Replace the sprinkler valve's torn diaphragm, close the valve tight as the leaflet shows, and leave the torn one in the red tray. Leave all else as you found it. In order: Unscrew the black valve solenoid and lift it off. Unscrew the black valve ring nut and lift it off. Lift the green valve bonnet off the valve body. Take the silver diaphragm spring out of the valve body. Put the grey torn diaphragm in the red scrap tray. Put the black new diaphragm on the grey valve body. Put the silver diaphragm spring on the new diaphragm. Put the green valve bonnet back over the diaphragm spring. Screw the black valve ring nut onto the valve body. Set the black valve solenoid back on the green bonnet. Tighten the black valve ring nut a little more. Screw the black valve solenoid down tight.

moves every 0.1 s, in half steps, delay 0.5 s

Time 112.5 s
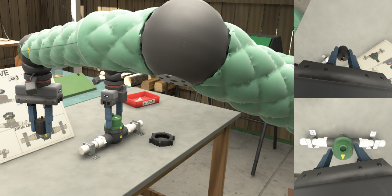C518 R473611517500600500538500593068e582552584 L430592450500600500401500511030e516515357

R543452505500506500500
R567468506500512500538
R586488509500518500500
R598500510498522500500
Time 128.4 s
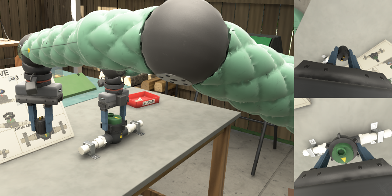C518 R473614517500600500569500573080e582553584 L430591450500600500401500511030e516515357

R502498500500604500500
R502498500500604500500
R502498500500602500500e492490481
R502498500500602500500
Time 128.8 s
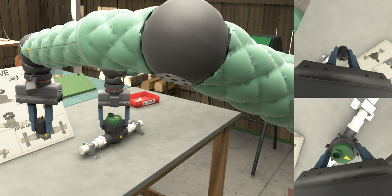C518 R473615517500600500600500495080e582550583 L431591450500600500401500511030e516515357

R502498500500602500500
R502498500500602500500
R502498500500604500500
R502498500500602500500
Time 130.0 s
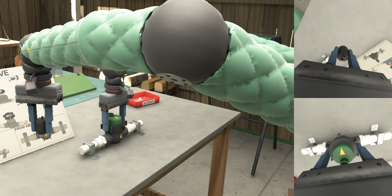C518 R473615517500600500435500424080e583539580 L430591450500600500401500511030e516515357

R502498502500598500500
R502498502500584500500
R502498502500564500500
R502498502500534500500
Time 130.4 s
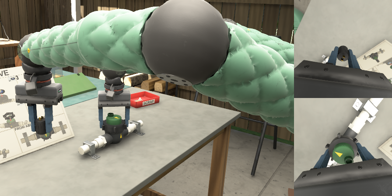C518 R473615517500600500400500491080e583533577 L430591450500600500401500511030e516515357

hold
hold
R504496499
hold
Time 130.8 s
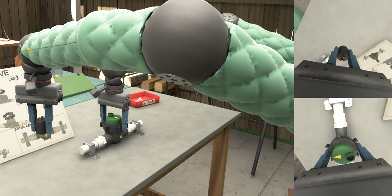C518 R473615517500600500417500556080e583527574 L430591450500600500401500511030e516515357

hold
hold
hold
R504496499500500500530
hold
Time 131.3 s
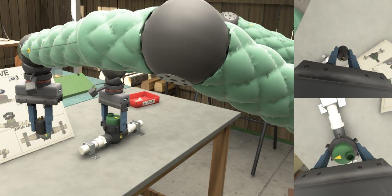C518 R473615517500600500422500563080e583526573 L430592450500600500401500511030e516515357

hold
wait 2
R502498502
R502498502500482500500
R502496502500444500500
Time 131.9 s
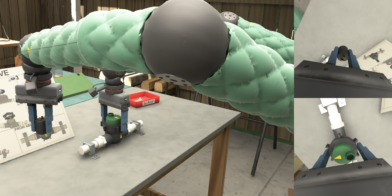C518 R473615517500600500422500563108e583526573 L430591450500600500401500511030e516515357

R502496502500414500500
R504498501500400500500
R504498499500398500500
R504498499500398500500
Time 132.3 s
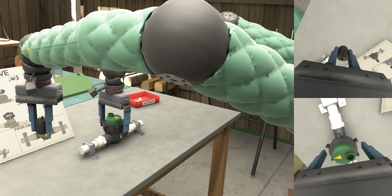C518 R473615517500600500421500562110e583526573 L430591450500600500401500511030e516515357

R502496500500398500500
R504498499500398500500
R504498499500398502500
R504498501500396500500
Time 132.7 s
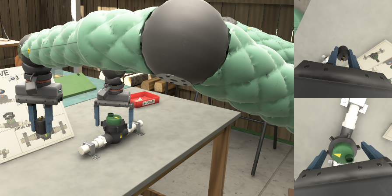C518 R473615517500600500400500502110e583531576 L430591450500600500401500511030e516515357

R502496502500398500500
R502496500500400500500e487532492
R504496499500398500500
R502496500500396500500
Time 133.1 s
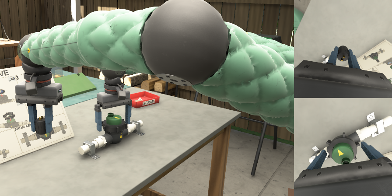C518 R473615517500600500427500431110e582537579 L430592450500600500401500511030e516515357

R502496500498398500500
R504498499498398500500
R504498499500396500500
R502496500500398502500
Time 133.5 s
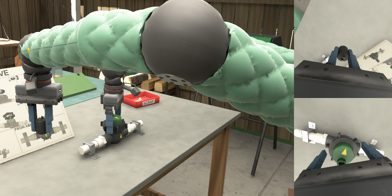C518 R473615517501600500495501400110e582542581 L430592450500600500401500511030e516515357

R502496502500398500500e489524489
R504498501500396500500
R504496499500398500500
R502498500500398500500
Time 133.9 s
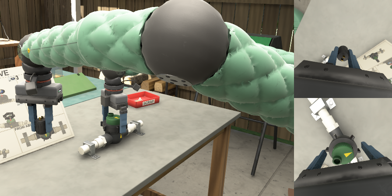C518 R473615517500600500573500432110e582548583 L430592450500600500401500511030e516515357

R502496500500398500500
R504498501500396500500
R504496501500398500500
R502496500500396500500
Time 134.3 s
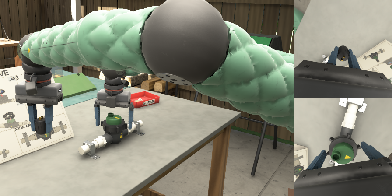C518 R473615517500600500600500502110e582551584 L430591450500600500401500511030e516515357

R502496500500406500500
R504498499500422500500
R504496501500444500500
R504496501500474500500
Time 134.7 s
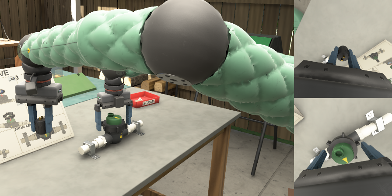C518 R473615517500600500577500564110e581554584 L430592450500600500401500511030e516515357

R502496500
hold
R502496500500502500460
R504496499500500500460
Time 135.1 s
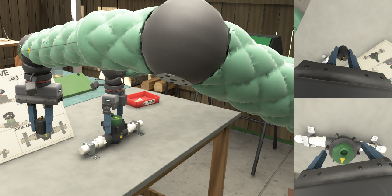C518 R473615517500600500522500598110e581556584 L430592450500600500401500511030e516515357

R504496499500500500460
R504496501500500502479
hold
hold
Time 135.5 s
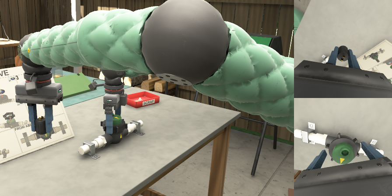C518 R473615517500600500516500599109e581557584 L430592450500600500401500511030e516515357

R502496500498520500500e488506483
R502498500498558500500
R502498500500588500500
R502498500500598500500
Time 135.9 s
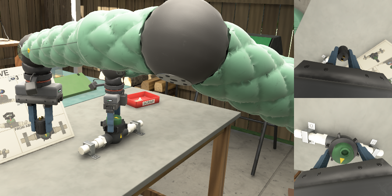C518 R473615517500600500516500599081e581556584 L430592450500600500401500511030e516515357

R502498500500602500500
R502498500500604500500
R502498500500602500500e492494483
R502498500500604500500
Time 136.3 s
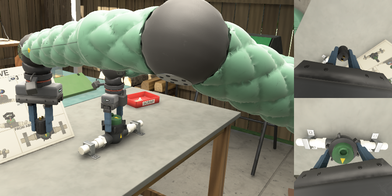C518 R473615517500600500551500586081e581555584 L431591450500600500401500511030e516515357

R502498500500602502500
R502498500500604502500
R502498500500604500500
R502498500500602500500
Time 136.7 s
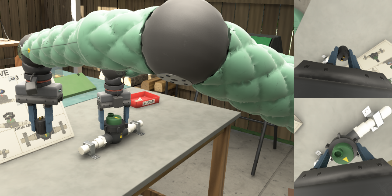C518 R473615517500600500596500527081e581552584 L430592450500600500401500511030e516515357

R502498500500600502500
R502498500500602500500e489490479
R502498500500602500500
R502498500500602500500
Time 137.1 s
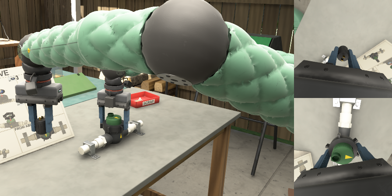C518 R473615517500600500587500451081e582549583 L430591450500600500401500511030e516515357

R502498500500602500500
R502498500502602500500
R502498500502604500500
R502498500502604500500
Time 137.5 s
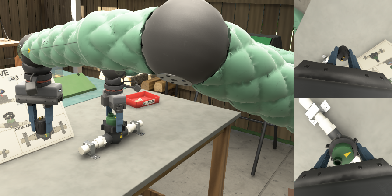C518 R473615517500600500529500404081e582545582 L430591450500600500401500511030e516515357

R502498500502604500500
R502498502502602500500
R502498502502604500500
R502498502500602500500e486486471
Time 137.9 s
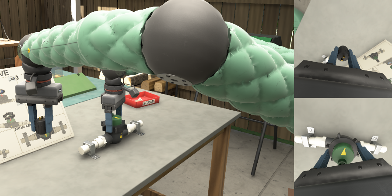C518 R473615517500600500463500407081e582542581 L430591450500600500401500511030e516515357

R502498502500602500500
R502498502500604500500
R502498502502596500500
R502498502502580498500
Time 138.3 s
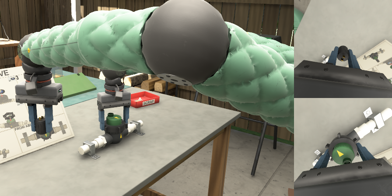C518 R473616517500600500408500460081e583537579 L430591450500600500401500511030e516515357

R502498500500556500500
R502498500500526500500
hold
hold
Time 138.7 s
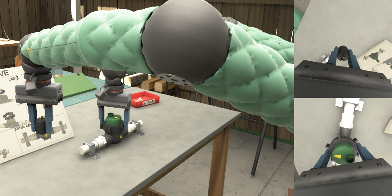C518 R473616517500600500409500541081e583529575 L430592450500600500401500511030e516515357

R502498502500498500529
hold
hold
R504496499
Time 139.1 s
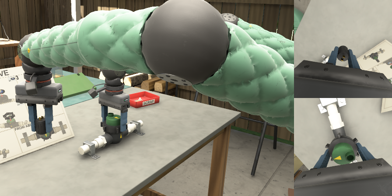C518 R473616517500600500423500563081e583527574 L430592450500600500401500511030e516515357

R506494499500496500500
R504496499500462500500
R504496501500424500500
R502498502500402500500
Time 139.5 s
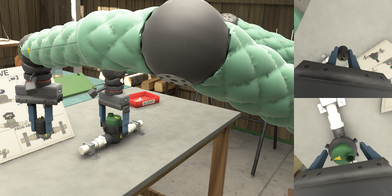C518 R473616517500600500422500563110e583527573 L430592450500600500401500511030e516515357

R502498500498394500500
R504498499500394500500
R504496499500394502500
R504496499500392500500
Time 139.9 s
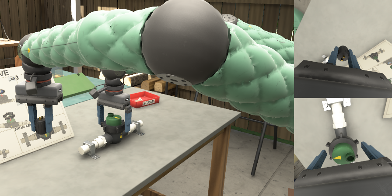C518 R473616517500600500412500547110e583528574 L430591450500600500401500511030e516515357

R502496500500394500500
R502498502500396500500
R502498500500394500500e489532493
R504496499500396500500
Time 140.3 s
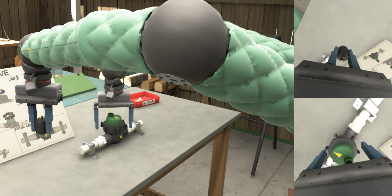C518 R473616517500600500407500462110e583536579 L430592450500600500401500511030e516515357

R504496499500394500500
R504498501500394500500
R502496500498396500500
R502496500498394500500
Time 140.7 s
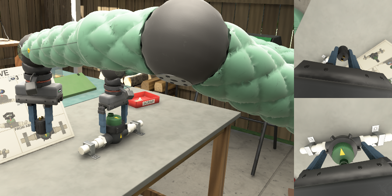C518 R473616517501600500462500407110e582541581 L430592450500600500401500511030e516515357

R502498500500394502500
R504498499500392502500
R504496499500396500500
R504496501500396500500e489522489
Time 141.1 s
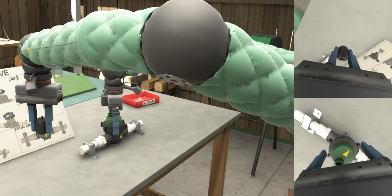C518 R473616517501600500531500405110e582545582 L430591450500600500401500511030e516515357

R502496502500398500500
R502496502500410500500
R502498500500432500500
R504496499500458500500
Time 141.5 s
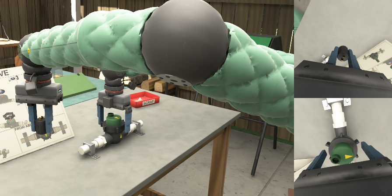C518 R473616517500600500594500465110e582551583 L430591450500600500401500511030e516515357

hold
hold
R502498502500502500460
R502498502500500500460
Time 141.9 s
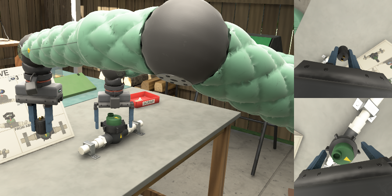C518 R473616517500600500597500524110e582552584 L430592450500600500401500511030e516515357

R502498500500500500460
R504496499500500500473
hold
hold
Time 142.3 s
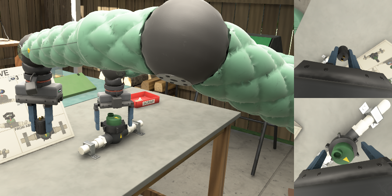C518 R473616517500600500593500536110e582553584 L430591450500600500401500511030e516515357

R502496500500506502500
R502496500500542502500
R502496500500584502500
R502496500500606500500
R502496500500610500500
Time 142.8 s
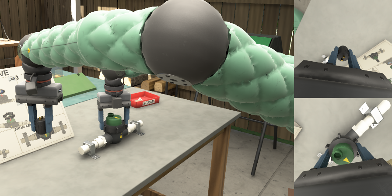C518 R473616517500600500593500536080e582553584 L430592450500600500401500511030e516515357

R502496500500612502500e492490483
R502496500500612502500
R502496500500610500500
R502496500500610500500
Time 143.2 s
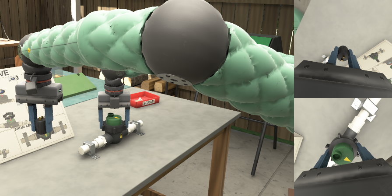C518 R473616517500600500600500505080e582552584 L430591450500600500401500511030e516515357

R502496500500608500500
R502496500500612500500
R502496500500610500500e489486477
R502496500500610500500
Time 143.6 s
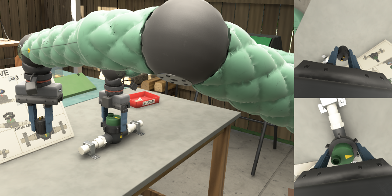C518 R473616517500600500563500422080e582547583 L430591450500600500401500511030e516515357

R502496500500610500500
R502496502502608500500
R502496502502590500500
R502496502500574500500
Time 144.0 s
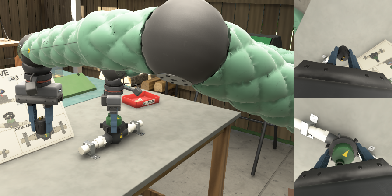C518 R473616517500600500496500400080e582545582 L430591450500600500401500511030e516515357

R502496502500552500500
R502496502500542500500
R502496502500536500500
R502496502502534500500
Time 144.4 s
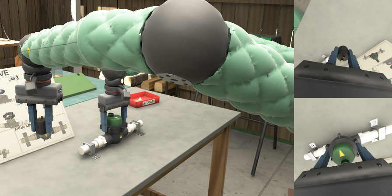C518 R473616517500600500419500442080e583538579 L430592450500600500401500511030e516515357

R502496502502534500500
R502496502500534500500
R502496502500534500500
R502496502500536500500
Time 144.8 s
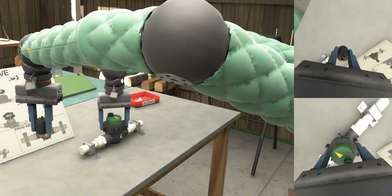C518 R473616517500600499404500474080e583536579 L430591450500600500401500511030e516515357

R502496502500538500500
R502496502500540500500
R504496499500492500500
hold
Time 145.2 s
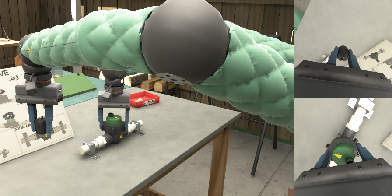C518 R473616517500600500400500499080e583534578 L430592450500600500401500511030e516515357

hold
hold
hold
R504496499500496500520
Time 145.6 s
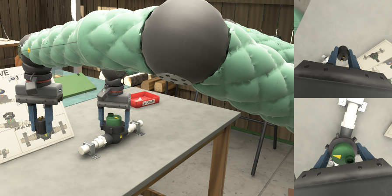C518 R473616517500600500402500521082e583533577 L430591450500600500401500511030e516515357

hold
hold
hold
R502492500 L507496505
R502476500 L512494517
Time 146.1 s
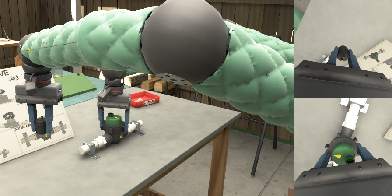C518 R473616517500600500401500512080e583533577 L430592450500600500401500511030e516515357

R504456499 L522492533
R504432501 L537492554
R509424509 L547492571
R521430522 L553490582
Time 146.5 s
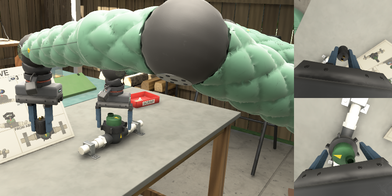C518 R473616517500600500401500511100e583533577 L430592450500600500401500511030e516514357

R537446538 L556490590
R551464556 L555490588
R565476570 L556492590
R573484580 L555490588e483486573
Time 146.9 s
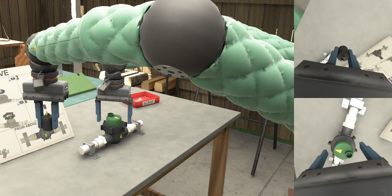C518 R473606517500600500401500511100e585527577 L436591459500600500401500511030e515510363

R575486581 L555488588e483488573
R575488579 L553490586
R575486579 L553490586
R575488579 L555490586
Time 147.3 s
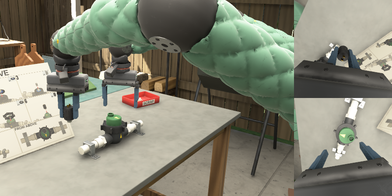C518 R482596527500600500401500511100e595521589 L447590478500600500401500511030e514503376

R572488578e563500552 L553492582
R565488570 L546492573e489498572
R554488558 L538492558e480516553
R537492540 L527494539e476526535
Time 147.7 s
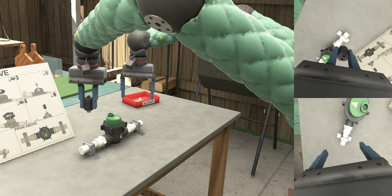C518 R495594542500600500401500511100e607518601 L456589495500600500401500511030e513499386

R523496523 L515496522e479526527
R511496509 L507496509
hold
hold
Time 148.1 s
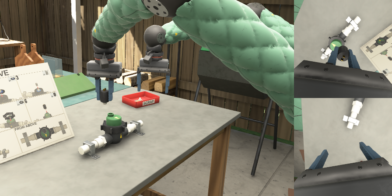C518 R511592561500600500401500511100e626516616 L468588515500600499401500511030e512495401

R504496501
hold
hold
hold
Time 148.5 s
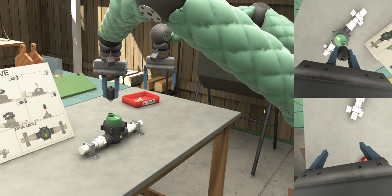C518 R515591565500600500401500511100e629516618 L470587519500600500401500511030e510497403

hold
hold
hold
L502508502
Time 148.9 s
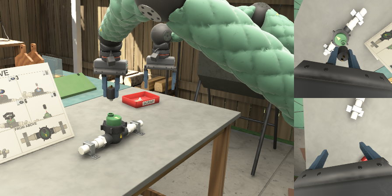C518 R515591565500600500401500511100e630516618 L470587519500600500401500511030e510497403

L502522502
L502536500
L502542500
L502536500
L504522499
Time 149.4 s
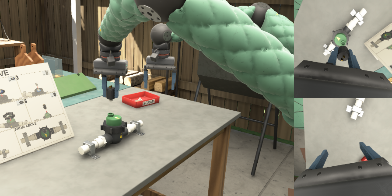C518 R515591565500600500401500511100e629516618 L470587519500600500401500511030e510497403

L504514499
L504510501
hold
L502500500
